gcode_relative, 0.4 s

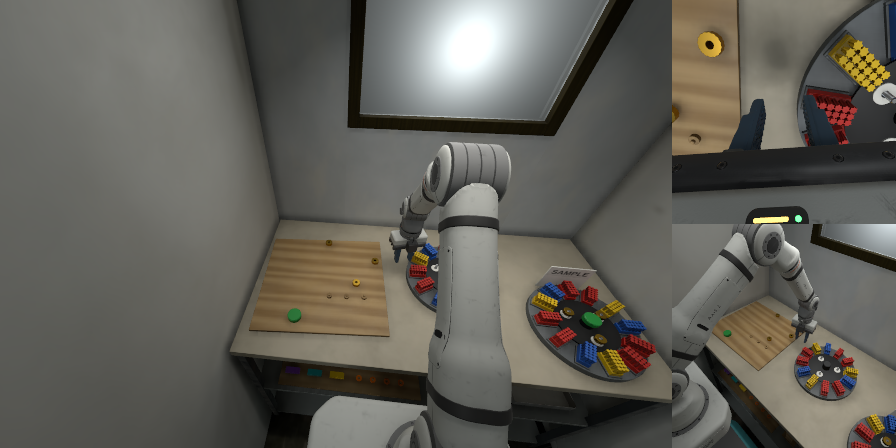R 632 -16 93, 0 0 -100, 25 -97 0, 37. Base. Camera 7 159 807, 73 7 -67, 10 -99 0

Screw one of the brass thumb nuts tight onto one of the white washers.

G91 G1 X27.6 Y74.5 Z-15.5 A0.0 B-0.2 C5.8 S37.1
